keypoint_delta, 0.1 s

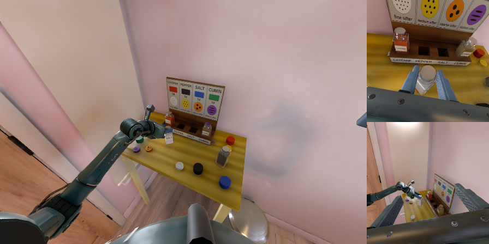R 281 76 159, -67 7 74, 70 -28 66, 110. L -82 407 465, 49 58 66, 80 0 -59, 36. Base. Camera 1444, 0 62 79, 100 0 0

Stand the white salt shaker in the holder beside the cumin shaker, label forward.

R500500500 L518480528491500501552500463 B500500500
